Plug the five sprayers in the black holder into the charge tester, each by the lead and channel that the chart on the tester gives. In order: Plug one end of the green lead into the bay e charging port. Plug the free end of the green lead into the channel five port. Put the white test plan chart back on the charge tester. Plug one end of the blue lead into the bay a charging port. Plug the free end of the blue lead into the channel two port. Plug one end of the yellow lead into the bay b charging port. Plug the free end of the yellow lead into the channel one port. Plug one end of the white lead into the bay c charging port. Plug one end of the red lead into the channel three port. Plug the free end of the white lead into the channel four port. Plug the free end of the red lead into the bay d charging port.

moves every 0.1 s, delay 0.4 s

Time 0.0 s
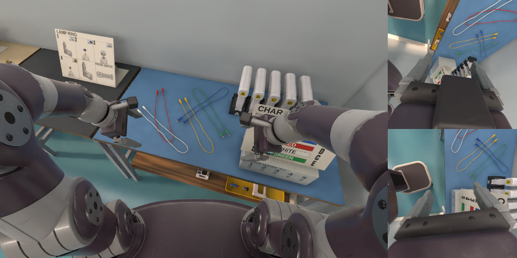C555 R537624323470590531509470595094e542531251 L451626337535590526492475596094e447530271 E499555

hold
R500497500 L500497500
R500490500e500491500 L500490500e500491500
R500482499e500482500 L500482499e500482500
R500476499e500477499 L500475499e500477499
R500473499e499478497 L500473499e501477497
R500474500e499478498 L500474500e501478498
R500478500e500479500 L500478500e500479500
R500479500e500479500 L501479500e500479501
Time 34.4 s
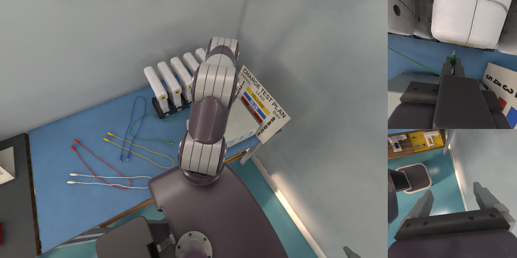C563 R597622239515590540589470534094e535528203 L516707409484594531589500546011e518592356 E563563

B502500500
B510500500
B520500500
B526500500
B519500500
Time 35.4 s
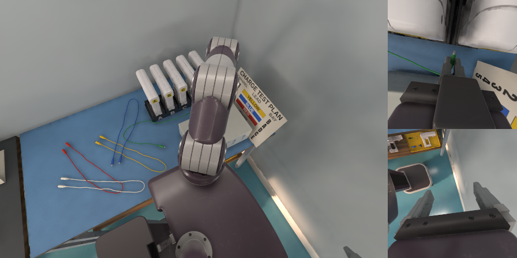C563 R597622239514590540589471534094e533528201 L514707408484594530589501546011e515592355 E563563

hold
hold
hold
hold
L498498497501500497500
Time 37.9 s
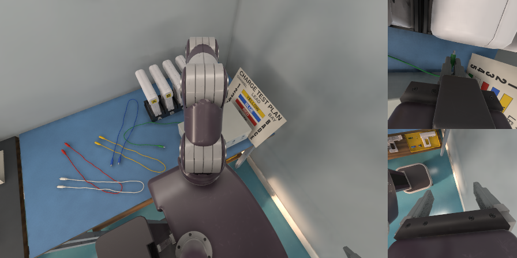C563 R597622239515590540589470534094e536528203 L513708405515592536584469544011e504592355 E563563

L508511509503499502500
L507511508503499502500
L508511509503499501500
L507511508503499501500
L504507508
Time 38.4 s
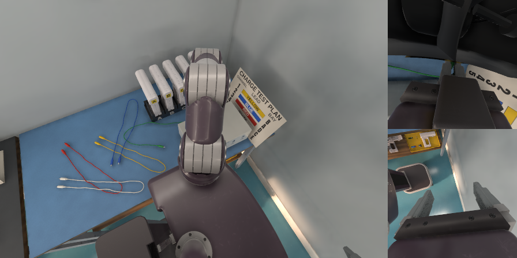C563 R597622239515590540589470534094e535528203 L517714410512591540584469544011e508602354 E563563

L501503506
L499500505501500500500
L498499503
L498498503
L498498503
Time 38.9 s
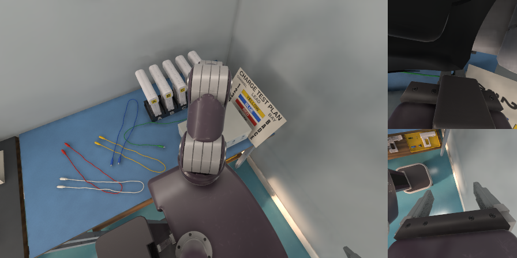C563 R597622239515590540589470534094e535528203 L520720415510589544584469544011e510609353 E563563

L498499503
hold
hold
L497499503
L496499505
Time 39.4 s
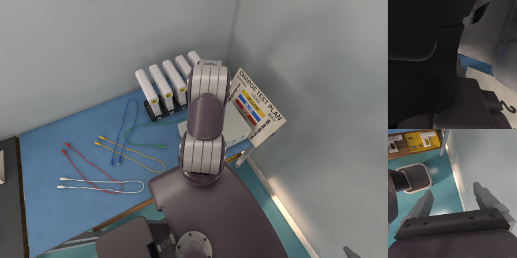C563 R597622239515590540589470534094e535528203 L519720417510589544584469544010e510610355 E563563

L496499507
L495499507
L496499505
hold
L497499505
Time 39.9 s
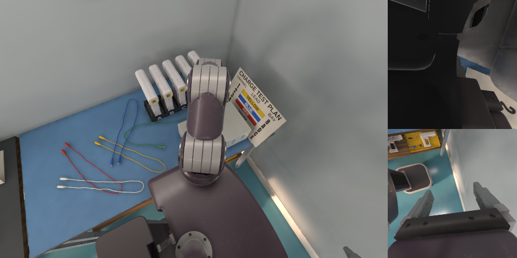C563 R597622239515590541589470534094e535528203 L518720418510589544584469544010e509609357 E563563

hold
hold
L498499502
L499499500
L500499498
L500499497
